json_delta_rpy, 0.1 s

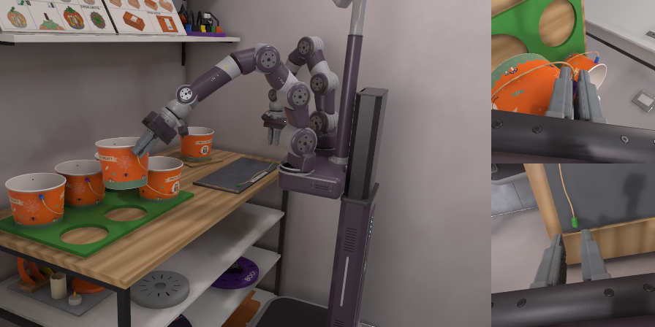R 309 -289 121, 0 0 -100, 100 -6 0, 22. L 445 575 253, 42 55 -72, 33 64 69, 10. Base. Camera -344 1665 628, 36 -89 -29, -92 -39 6

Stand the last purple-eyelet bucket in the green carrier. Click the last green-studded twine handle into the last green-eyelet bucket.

{"left": {"position": {"x": 0.0, "y": 0.1, "z": -19.1}, "grip": 0.00}}
